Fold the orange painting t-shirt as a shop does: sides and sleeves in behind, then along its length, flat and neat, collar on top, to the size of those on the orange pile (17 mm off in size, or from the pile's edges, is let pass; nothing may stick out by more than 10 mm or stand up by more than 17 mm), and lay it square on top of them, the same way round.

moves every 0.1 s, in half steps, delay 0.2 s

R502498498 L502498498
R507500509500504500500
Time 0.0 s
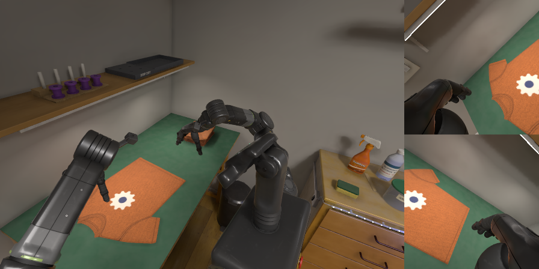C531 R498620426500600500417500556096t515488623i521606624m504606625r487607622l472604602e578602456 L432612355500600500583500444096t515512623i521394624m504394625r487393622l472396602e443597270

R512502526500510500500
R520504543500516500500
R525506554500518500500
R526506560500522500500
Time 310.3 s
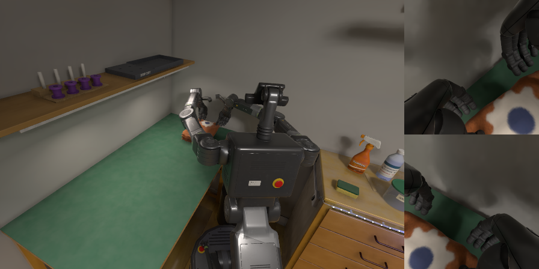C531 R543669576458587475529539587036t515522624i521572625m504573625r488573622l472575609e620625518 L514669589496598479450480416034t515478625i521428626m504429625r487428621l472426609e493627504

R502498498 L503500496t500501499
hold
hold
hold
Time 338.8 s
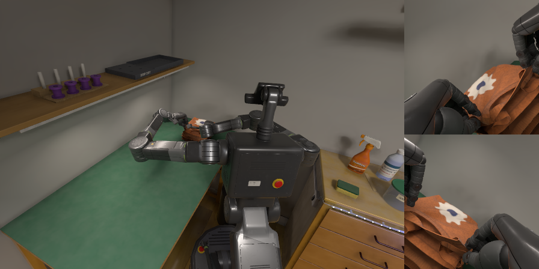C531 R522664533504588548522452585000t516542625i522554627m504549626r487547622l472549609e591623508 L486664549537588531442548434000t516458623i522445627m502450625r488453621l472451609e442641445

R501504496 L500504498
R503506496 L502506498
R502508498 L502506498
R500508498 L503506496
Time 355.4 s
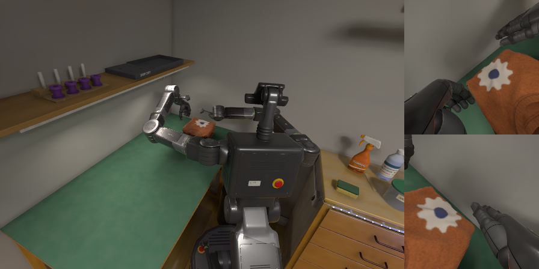C531 R534659548495598517516484597030t556604575i527644597m504653602r482645598l460623585e613615516 L484651557505600494449497414060t515491624i521416625m504416625r487416622l472413609e452631471

R520474487487502504500
R518474488489504505500
R516478488490502503500
R516480490492502503500
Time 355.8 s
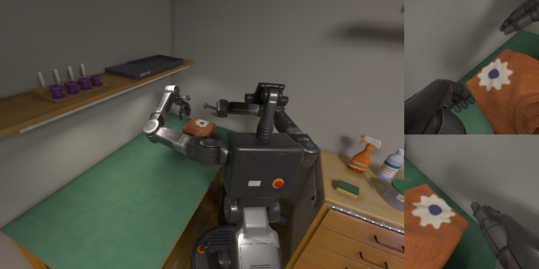C531 R538654546492599508518493598030t556604575i527644597m504653602r482645598l460623585e617611516 L484651557505600494449497414060t515491624i521416625m504416625r487416622l472413609e452631471

R513484492492502503500
R509488493
hold
R502498498
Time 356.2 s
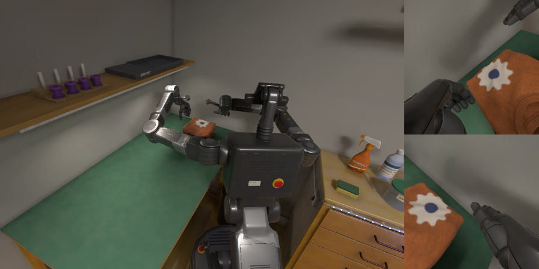C531 R540651544490599503520499598030t556604575i527644597m504653602r482645598l460623585e619610517 L484651557505600494449497414060t515491624i521416625m504416625r487416622l472413609e452631471

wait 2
Lt505498501i500496500m500499500
Lt529483499i501484498m500488502r500495500
Lt550459487i503460488m500464498r499479499l498493498
Lt549438469i504455480m501450490r497458490l493480490
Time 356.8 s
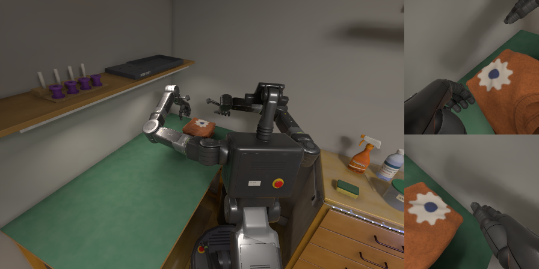C531 R540650544490599502520500598030t556604575i527644597m504653602r482645598l460623585e619610517 L484651557505600494449497414060t518489625i521414625m504415625r487416622l472413609e452631471

Lt520430456i504463478m501453482r496456483l490472483
Lt490443462i503481484m501472484r497465480l491475482
Lt483468478i502490490m500489491r498485489
Lt489488492m500491491r499491491
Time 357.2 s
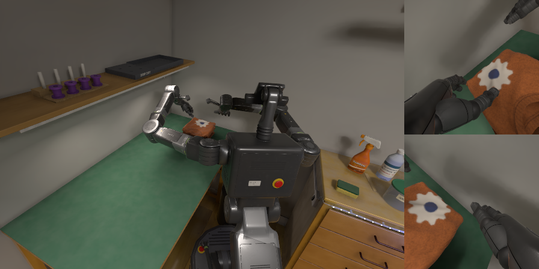C531 R540650544490599502520500598030t556604575i527644597m504653602r482645598l460623585e619610517 L484651557505600494449497414042t574418589i526363604m504359614r484370610l464389597e452631471

Lt493497499i500497497l499498497
R500502498502498500500 L504502501502502498500t496498500r500496496l500499498
R495512495508494499500 L508512503506502497500l500498497
R491522495512490498500 L511520506513502494500
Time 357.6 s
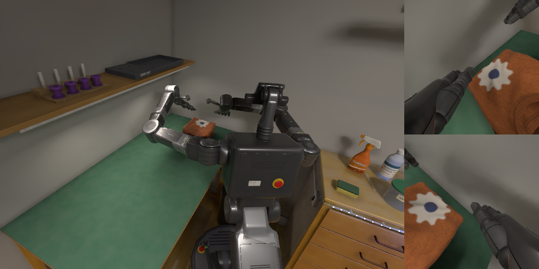C531 R540650544490599502520500598030t556604575i527644597m504653602r482645598l460623585e619610517 L484651557505600494449497414030t558397574i527357597m504348604r482357599l460379588e452631471

R487528492517488496500 L515526508517502492500
R485532492521486497500 L517530510519502493500t501500500
R483534492523484495500 L518534513521502491500
R483536492523484495500 L520536513522502489500t501500500
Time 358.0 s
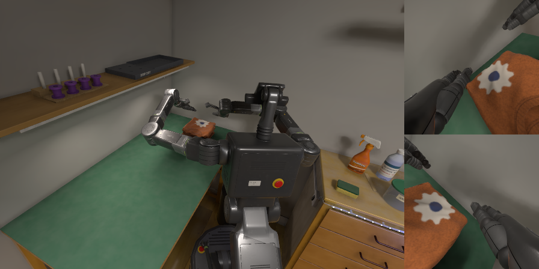C531 R538655543492599511513490599030t556604575i527644597m504653602r482645598l460623585e618612517 L486656559510599503447507415030t556396575i527357597m504347602r483355597l460378585e450636467

R483538492523484495500e484524500 L522538513524502489500t499500500e493526477
R483540492523484495500e486540502 L522538513524502489500t499500500
R483542490523482495500e488552502 L520538513523504491500t499500500
R483538492523484497500e490554501 L520538513521504491500
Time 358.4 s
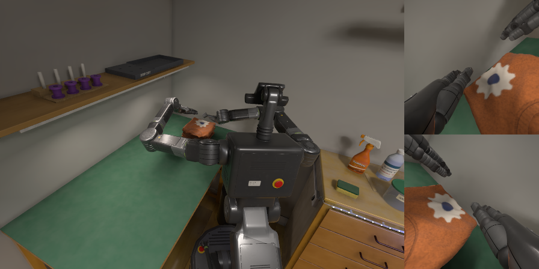C531 R534663543493596526501474597030t556604575i527644597m504653602r482645598l460623585e615617517 L490663563517597518447525419030t556396575i527357597m504347602r483355598l460378585e449642463

R485534492521484497500e490554499 L518534513521502491500
R487530494519486497500e490548497 L517530510519502493500
R489528494517490496500e492540497 L515526508515502492500
R493518495512492500500e494526497 L511516508511502495500
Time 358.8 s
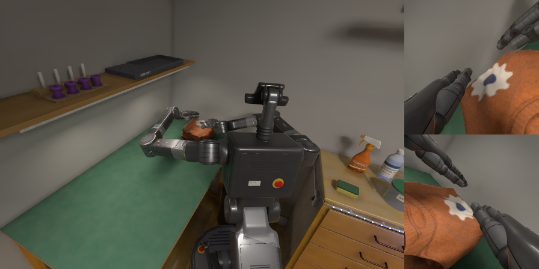C531 R530671542493592539489460591030t556604575i527644597m504653602r482645598l460623585e614627517 L494671567524592532448540425030t555396575i527357597m504347602r483355598l460378585e449648460

Re498514500
hold
hold
hold
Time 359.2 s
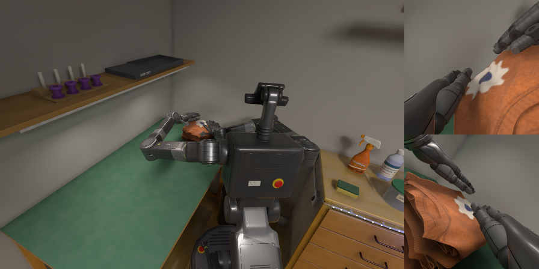C531 R528675541491589545484454587030t556604575i527644597m504653602r482645598l460623585e613631517 L496674568527589537448546428030t555396575i527357597m504347602r483355598l460378585e450651460

L502498498
hold
R502504498e498510498 L502504498
R502508498e498522498 L502508498
R502514498e499528496 L502514498
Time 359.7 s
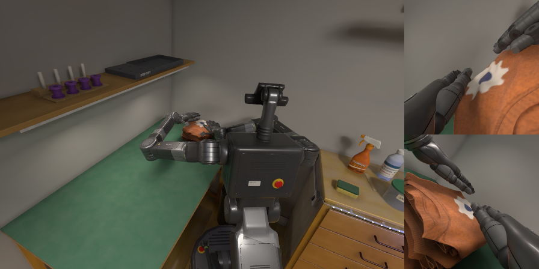C531 R528674541491589545484454587030t556604575i527644597m504653602r482645598l460623585e613631517 L496674568527589537448546428030t555396575i527357597m504347602r483355598l460378585e450651460

R502516498e499528496 L502516498
R502516500e499522496 L502516498
R502520498 L503518496
R502518498 L502516498
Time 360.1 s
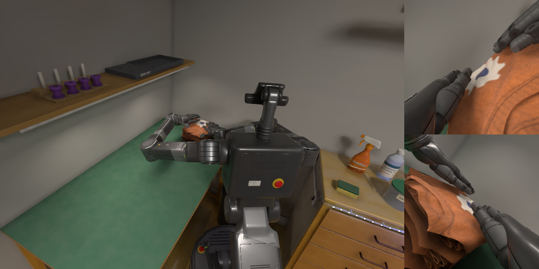C531 R528678541491589545484454587030t556604575i527644597m504653602r482645598l460623585e613635516 L495678568527589537448546428030t555396575i527357597m504347602r483355598l460378585e450652459

R502518498 L502516498
R502514498 L502514498
R502512498 L502512498
hold
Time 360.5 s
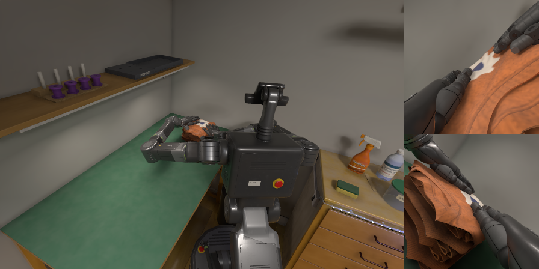C531 R528682541491589545484454587030t556604575i527644597m504653602r482645598l460623585e613638516 L496682568527589537448546428030t555396575i527357597m504347602r483355597l460378585e451654459

hold
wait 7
Rr500499500
hold
hold
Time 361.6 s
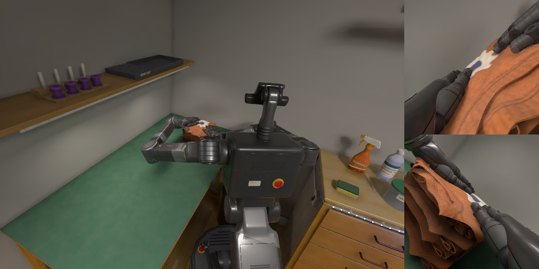C531 R528683541491589545484454587030t556604575i527644597m504653602r482645597l460623585e613639515 L496683568527589537448546428030t555396575i527357597m504347602r483355597l460378585e451654459

hold
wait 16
R502490498 L502488498
R502480498 L502480498
R502472498 L502470498
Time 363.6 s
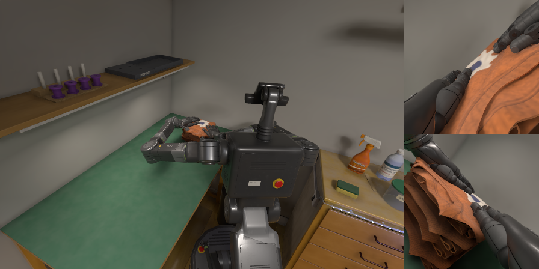C531 R528683541491589545484454587030t556604575i527644597m504653602r482644597l460623585e613639515 L496683568527589537448546428030t555396575i527357597m504347602r483355597l460378585e451654459

R502468498 L502468498
R502470498 L502468498
R502472500 L502472498
R506474501496504499500 L499472496496500501500
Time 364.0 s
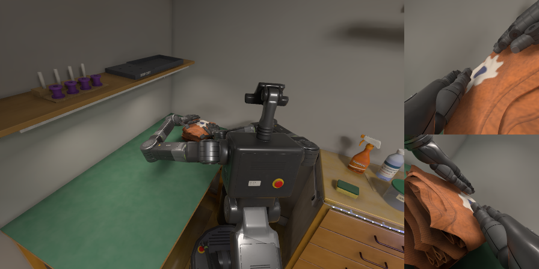C531 R528677541491589545484454587030t556604575i527644597m504653602r482644597l460623585e614635516 L496677568526589537448546428030t555396575i527357597m504347602r483355597l460378585e450652459

R510472501490508503500 L493470491489498505500
R514468502483512504500 L488468486485498506500
R518464504481514503500r500501500 L486464486483496508500
R520458505479514503500e505468505 L486460484481496509500
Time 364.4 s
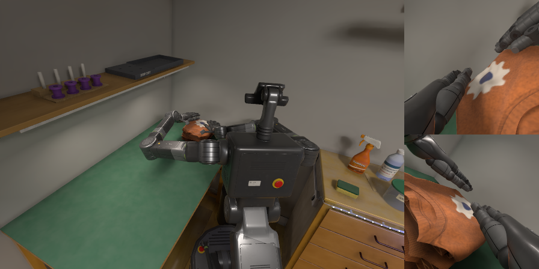C531 R530672542492592540489460591030t556604575i527644597m504653602r482644597l460623585e614633517 L494672567524592532448540425030t555396575i527357597m504347602r483355597l460378585e449648460

R522456505479516505500e507452505 L486456484478498511500
R522454505477516505500e508446503 L484454484476498511500
R522452505477518505500e506446501 L482452483476498511500
R522454505477518505500e508448499 L484454482478498511500
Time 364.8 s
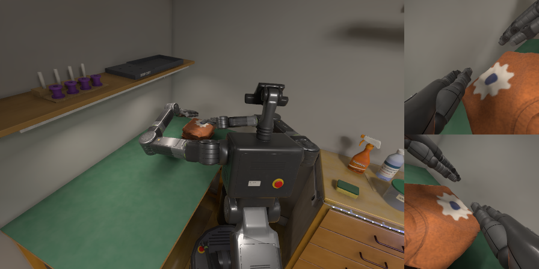C531 R534664542493596526500474597030t556604575i527644597m504653602r482645597l460623585e616625517 L490664563517597518447524419030t555396575i527357597m504347602r483355598l460378585e449642463

R522456505477516505500e508448497 L484458482478496511500
R522456505479516505500 L486458484479496509500
R520460503481514503500 L486460486481498509500
R518470503483512504500 L490468488483500508500
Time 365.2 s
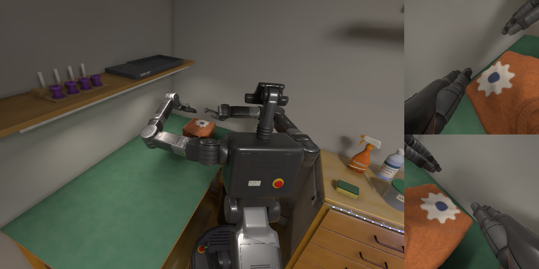C531 R537656543492599513511488599030t556604575i527644597m504653602r482645597l460623585e618617517 L486657560510599505448510415030t555396575i527357597m504347602r483355598l460378585e450636466

R514472504486510502500e502480498 L491474491487498506500
R510482501492506501500e500482498 L497482494
L501490496498500502500
hold
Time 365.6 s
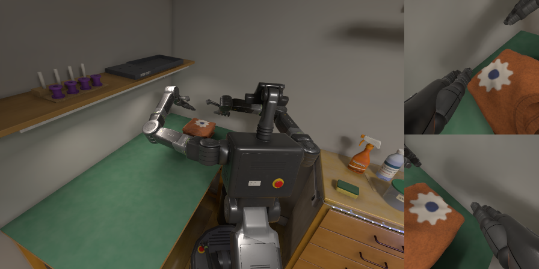C531 R540650544490600502520500598030t556604575i527644597m504653602r482645597l460623585e619611517 L484651557506600494449497414030t555396575i527357597m504347602r483355598l460378585e452631471

hold
L502498498
R503496496 L502496488500498500500
R508490489e504488499 L502492470502496500500
R513484482502498500500e508474497 L501486452506494501500
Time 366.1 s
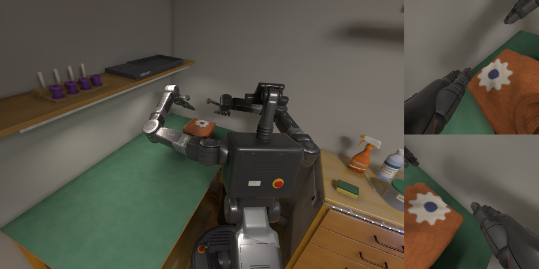C531 R540650544490600502520500598030t556604575i527644597m504653602r482645597l460623585e619611517 L484651557505600493448497414030t555396575i527357597m504347602r483355598l460378585e451631471

R515480478502496498500e513468496 L500482441506494501500e468494441
R516478476e511466493 L499482433506494501500
R516476474500498498500e511462491 L500482427506492499500
R518476472500498498500e511464491 L501482421508490499500
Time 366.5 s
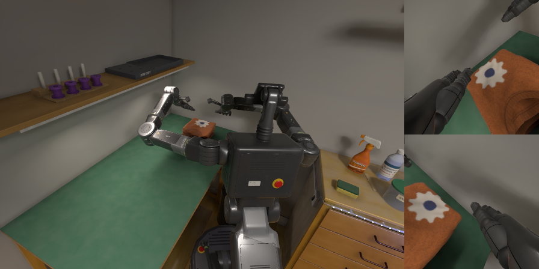C531 R542647540491600503518499598030t556604575i527644597m504653602r482645597l460623585e622605516 L483648548505600497452500412030t555396575i527357597m504347602r483355598l460378585e445630459

R520476471502496498500e516462490 L500480417508490499500
R520474471503496496500e516458488 L500478417508492499500
R521474469503496496500e512458486 L500478415508492499500
R520474471e512470490 L502480417506490501500
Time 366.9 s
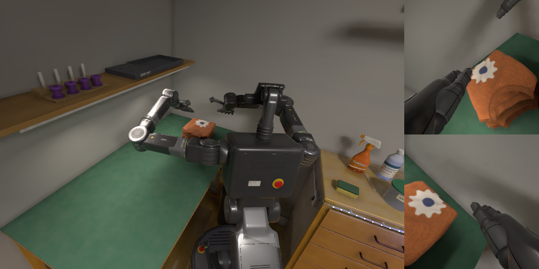C531 R546643535492600504516498599030t556604575i527644597m504653602r482645597l460623585e625597514 L483645532505600504458506409030t555396575i527357597m504347602r483355598l460378585e439627441

R520478473500496498500e514474490 L502482417506490501500
R518476474500496498500e510462483 L501480423506492499500
R518478474e508464483 L500484429506492499500
R516478476502498498500e508472487 L501482437506494499500
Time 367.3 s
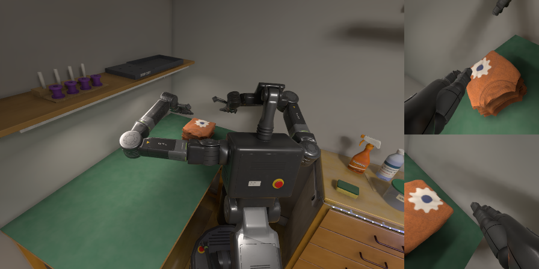C531 R549638529494600505514496599030t556604575i527644597m504653602r482645597l460623585e628590511 L482641516505599510464511407030t555396575i527357597m504347602r483355598l460378585e438622421

R513482480502498498500 L502484446506494501500
R510488485500498498500 L501490462
L501494482500498500500
hold
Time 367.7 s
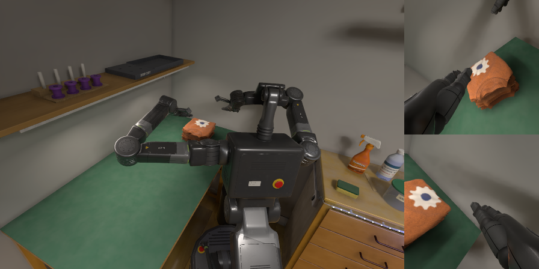C531 R552635525495600506512495599030t556604575i527644597m504653602r482645597l460623585e630586509 L482638504504599514468515406030t555396575i527357597m504347602r483355598l460378585e441618407

L502498500
hold
hold
hold
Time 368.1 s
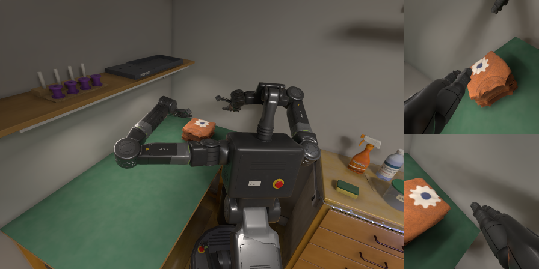C531 R552635525496600505512495599030t556604575i527644597m504653602r482645597l460623585e630586509 L482638502505599514469515406030t555396575i527357597m504347602r483355598l460378585e441618406

hold
hold
hold
hold
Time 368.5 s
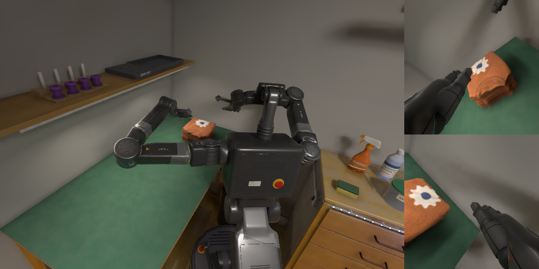C531 R552634524496600505512495599030t556604575i527644597m504653602r482645597l460623585e630586509 L482638502505599514469515406030t555396575i527357597m504347602r483355598l460378585e441618406

hold
hold
hold
hold
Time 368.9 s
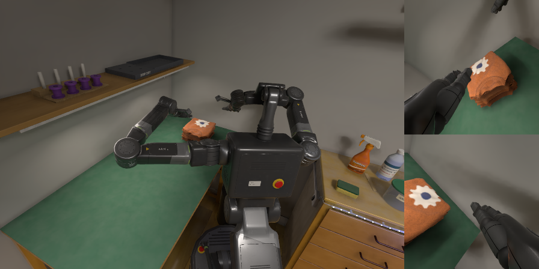C531 R552634525496600505512495599030t556604575i527644597m504653602r482645597l460623585e630586509 L482638502505599514469515406030t555396575i527357597m504347602r483355598l460378585e441618406

done
